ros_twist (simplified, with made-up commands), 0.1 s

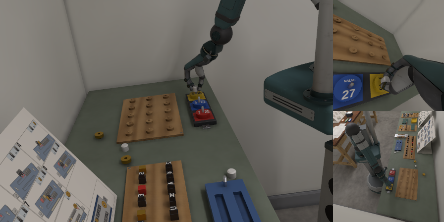R 470 246 56, 0 0 -100, 87 49 0, 13, tips 15 32 124, 22 61 125, 4 59 125. Base. Camera -568 743 508, 85 -30 -42, -38 -92 -11

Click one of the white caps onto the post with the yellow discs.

twist: {linear: {x: 0.000, y: 0.003, z: -0.030}, angular: {x: 0.00, y: 0.00, z: 0.00}}
gripper: {position: 0.000}
thumb: {thumb_x: 0.000, thumb_y: 0.000, thumb_z: 0.000}
index: {index_x: 0.000, index_y: 0.000, index_z: 0.000}
middle: {middle_x: 0.000, middle_y: 0.000, middle_z: 0.000}
cmd_vel: {linear: {x: 0.000, y: 0.000}, angular: {z: 0.00}}
